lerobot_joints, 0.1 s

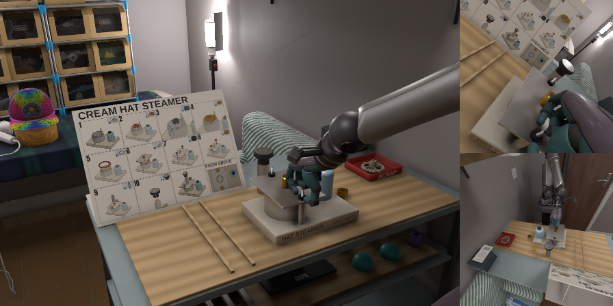R joints -49 5 -28 119 -36 25 56, 479 124 100, 4 -1 -100, 99 -10 4, 16, tips 17 24 106, 18 67 108, 6 44 70, -10 41 62, -22 40 56. Torso joints 593. Base. Camera -161 690 586, 79 -47 -40, -52 -85 -2
{"j1.pos": -49.0, "j2.pos": 5.4, "j3.pos": -28.1, "j4.pos": 119.0, "j5.pos": -36.5, "j6.pos": 25.1, "j7.pos": 56.4, "grip.pos": 17, "thumb_x.pos": 16.9, "thumb_y.pos": 24.4, "thumb_z.pos": 106.5, "index_x.pos": 17.8, "index_y.pos": 67.3, "index_z.pos": 107.6, "middle_x.pos": 6.3, "middle_y.pos": 44.3, "middle_z.pos": 70.0, "ring_x.pos": -10.3, "ring_y.pos": 40.8, "ring_z.pos": 61.8, "little_x.pos": -21.8, "little_y.pos": 39.9, "little_z.pos": 55.5, "t1.pos": 593.4, "forward.pos": 0.0, "left.pos": 0.0, "turn_left.pos": 0.0}

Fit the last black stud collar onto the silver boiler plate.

{"j1.pos": -48.8, "j2.pos": 3.7, "j3.pos": -27.6, "j4.pos": 117.9, "j5.pos": -34.9, "j6.pos": 27.6, "j7.pos": 54.1, "grip.pos": 16, "thumb_x.pos": 17.4, "thumb_y.pos": 25.9, "thumb_z.pos": 106.4, "index_x.pos": 17.7, "index_y.pos": 67.8, "index_z.pos": 107.6, "middle_x.pos": 6.3, "middle_y.pos": 43.7, "middle_z.pos": 73.8, "ring_x.pos": -10.4, "ring_y.pos": 40.1, "ring_z.pos": 65.3, "little_x.pos": -21.9, "little_y.pos": 40.1, "little_z.pos": 57.8, "t1.pos": 593.4, "forward.pos": -0.1, "left.pos": 0.0, "turn_left.pos": 0.0}
